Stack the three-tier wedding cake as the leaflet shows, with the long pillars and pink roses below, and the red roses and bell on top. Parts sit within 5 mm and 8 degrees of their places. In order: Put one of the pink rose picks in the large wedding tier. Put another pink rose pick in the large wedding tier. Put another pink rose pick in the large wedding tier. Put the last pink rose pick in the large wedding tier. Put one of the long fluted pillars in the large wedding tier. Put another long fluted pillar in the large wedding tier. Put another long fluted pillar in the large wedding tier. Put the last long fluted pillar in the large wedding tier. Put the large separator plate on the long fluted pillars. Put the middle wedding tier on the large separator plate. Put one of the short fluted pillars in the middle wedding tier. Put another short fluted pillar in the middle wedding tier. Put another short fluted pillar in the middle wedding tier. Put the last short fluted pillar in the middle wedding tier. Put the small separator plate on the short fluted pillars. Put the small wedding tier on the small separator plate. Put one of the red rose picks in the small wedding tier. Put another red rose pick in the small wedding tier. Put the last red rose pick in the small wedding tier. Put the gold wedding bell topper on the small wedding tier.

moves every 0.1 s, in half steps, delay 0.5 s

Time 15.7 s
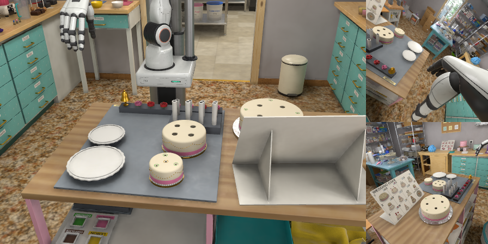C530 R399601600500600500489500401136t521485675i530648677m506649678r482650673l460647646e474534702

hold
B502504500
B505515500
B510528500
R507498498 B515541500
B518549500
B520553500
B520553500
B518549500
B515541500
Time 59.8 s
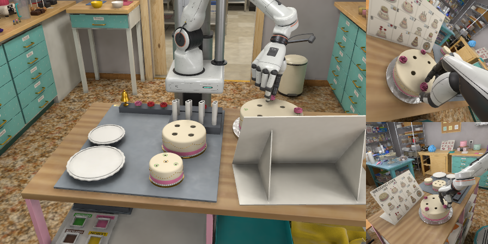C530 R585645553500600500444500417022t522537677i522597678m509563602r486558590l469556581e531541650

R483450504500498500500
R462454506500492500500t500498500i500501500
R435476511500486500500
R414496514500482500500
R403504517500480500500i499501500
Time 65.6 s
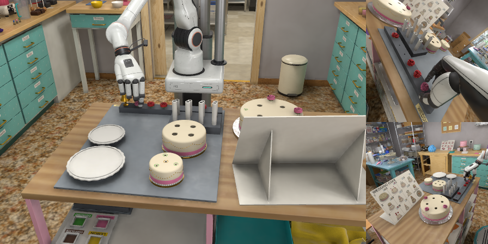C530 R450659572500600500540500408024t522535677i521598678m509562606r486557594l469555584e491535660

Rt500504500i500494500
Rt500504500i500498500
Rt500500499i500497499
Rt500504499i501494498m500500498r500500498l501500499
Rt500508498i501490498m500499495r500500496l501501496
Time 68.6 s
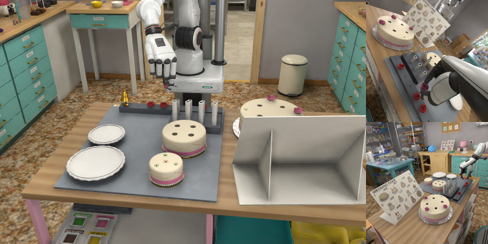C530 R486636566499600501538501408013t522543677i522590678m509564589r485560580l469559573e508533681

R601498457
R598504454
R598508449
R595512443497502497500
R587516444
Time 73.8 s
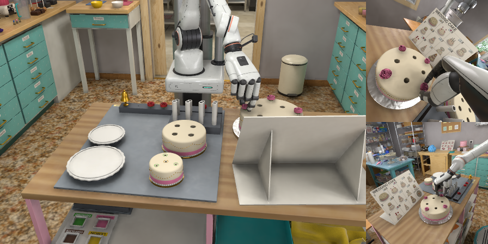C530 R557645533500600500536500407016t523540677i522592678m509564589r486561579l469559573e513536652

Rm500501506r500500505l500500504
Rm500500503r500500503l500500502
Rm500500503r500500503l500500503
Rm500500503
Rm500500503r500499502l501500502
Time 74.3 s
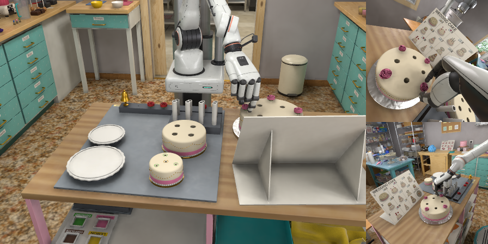C530 R557645533500600500536500407022t522536677i522597678m509562596r486559586l470556578e513536652

R497490503m500500503
R499476501
R499466501
R500464503
R499472501
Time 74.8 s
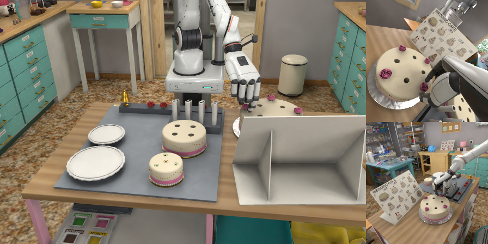C530 R557645533500600500536500407022t522536677i522597679m509562603r486558593l469556584e513536652

hold
hold
hold
hold
Rt499499500i500502500m500500501
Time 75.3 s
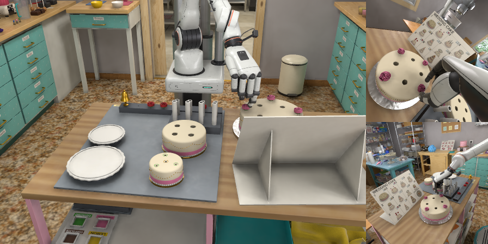C530 R557639533500600500536500407022t522536677i522597678m509562605r486557594l470556585e512536654

Rt499488502i501514502m499501516
Rt499470503i504530503m498515545
Rt500461500i509542499m496551565
Rt501462497i506533497m500575553
Rt501475496i508521496m502569525
Rt500487497m503539504
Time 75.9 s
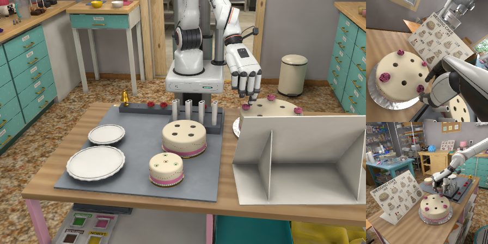C530 R557638533500600500536500407023t522536677i522599679m509562606r486557594l470556585e512536654

Rm502517499
hold
R492496503500502500500t500507501i500492501m500492500
R479492502t500513502i500487501m500488500
R457486499500504500500t500517501i500487500m500488500
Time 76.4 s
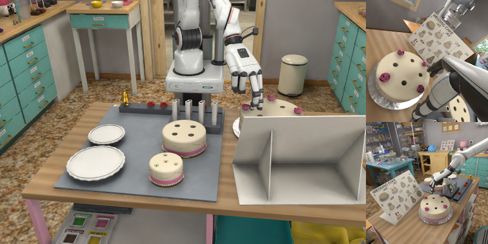C530 R557638533500600500536500407136t522486676i532647678m508639679r486557594l470556585e512536654

R438480497500508500500t500513500i500489499m500489500
R422476496500510500500t500510500i500489500m500488500
R411474497500510500500t500511500i500487500m500488500
R409474496500510500500t500514500i500487500m500488500
R415476495500508500500i500488500m500488500
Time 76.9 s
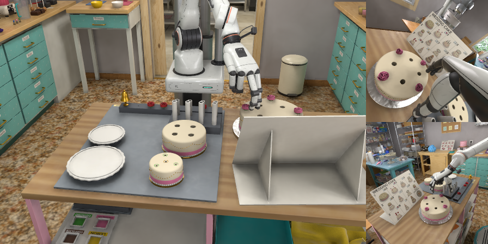C530 R554637533500600500535500406123t521494677i533637678m509639678r486557594l470556585e512535655

R432480497501506501500t500510500i500488500m500488500
R452484499500506503500t500510500i500488500m500488500
R473492500t500509500i500488500m500488500
Rt500509500i500488500m500488500
Rt500509500i500488500m500488500
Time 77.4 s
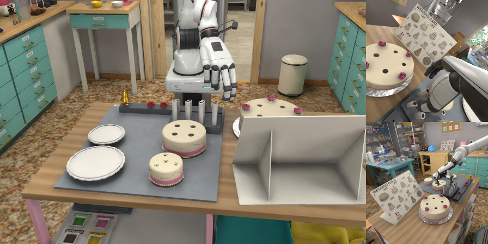C530 R532630532501600500526500403083t521514677i533618678m509621678r486557594l470556585e508534660

Rt500510500i500490500m500488500
R499498501500500500500t500510500i500495500m500495500
R499498501t500505500i501500500
Rt500502499i500497499m500498499r500500499l500500499
Rt500501500i500499500m500498500r500500501l500499500
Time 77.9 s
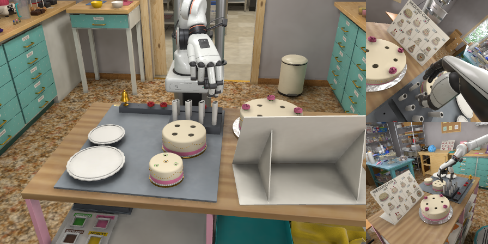C530 R523628531500600500523500403050t521528677i533599678m509601678r486557594l470556585e506534661

Rt500501500m500499500r500500501
Rt500505499i499500500m500499500r500500499l501500499
Rt500502500i500500501m500499500r500500499l501500500
Rt500502500i500499500
Rt500504499i500497499m500498499r500500498l500501499
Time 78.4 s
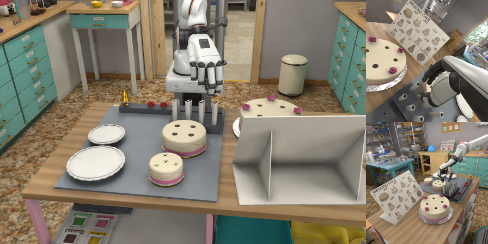C530 R523628531500600500523500403032t522538676i534591678m509593677r486557593l470556584e506534661

Rt499500500i500499499m500499500r500500501l500500501
Ri500501500m500500501r500500501l500500501
R501500501t500498501m500501501
R507508498
R511518494
R517532491
R517540491
R510542495
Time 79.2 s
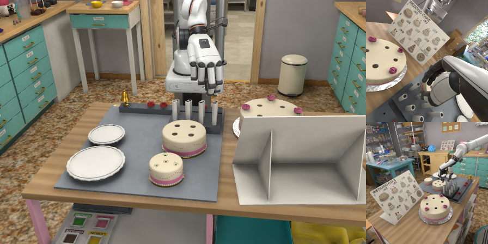C530 R523628531500600500523500403026t521542676i533590677m509590678r486557594l470555585e506534661

R503536500
R500526503
R497518503
R497508503
hold
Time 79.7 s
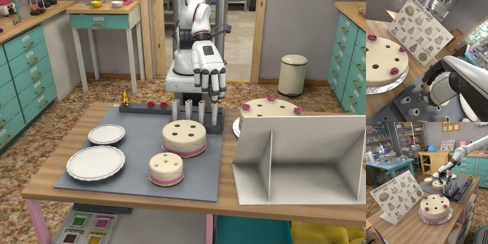C530 R527635529500600501523501403028t521541677i533590678m509591678r486557594l470555585e507535656

R499498501
Rt500504500i500498500m500496500
Rt500505500i500496500m500495500
Rt500505500m500495500
Rt500504500i500496500m500495500
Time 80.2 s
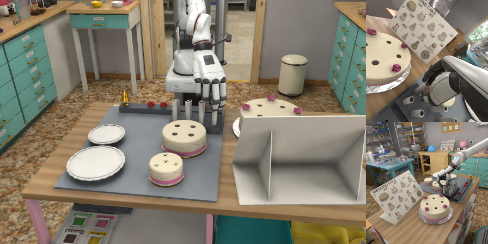C530 R527642529500600500523500403028t521541677i533590678m509591678r486557594l470555585e507536654

Rt500504500i500496500m500495500
Rt500504500i500496500m500494500
Rt500504500i500496500m500494500
Rt500504500i500496500m500494500
Rt500499500i500495500m500499499
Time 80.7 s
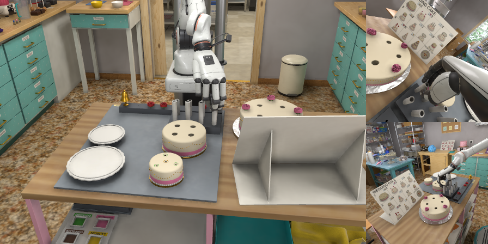C530 R527642529500600500523500403019t522546677i533587678m509586678r486557594l470555585e507536654

Rt500502499i500499500m500498499
Rt500507498i500499499m500497498r500500498l500500498
Rt501512497i499499499m500495498r500500496l501500496
Rt500509498m500496499r500500496l501501496
Rt500507498i499497499r500500496l501501496
